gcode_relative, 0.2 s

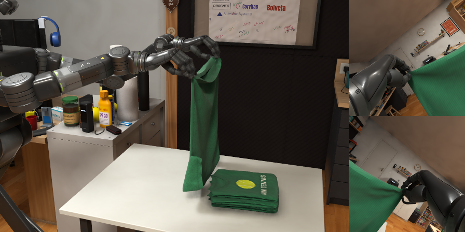R 772 -34 1267, 78 11 -62, 61 9 79, 0, tips 18 47 122, 27 56 126, 4 52 125, -12 49 122, -28 51 110. L 773 281 1266, 78 -11 -62, -61 9 -79, 0, tips 17 -46 121, 23 -58 126, 4 -56 125, -12 -51 122, -28 -53 109. Base. Camera 1100 -1165 1531, -30 90 -32, 95 32 0

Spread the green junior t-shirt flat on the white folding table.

T1 G91 G1 X-0.2 Y0.2 Z-3.2
T2 G91 G1 X-0.2 Y0.2 Z-3.3
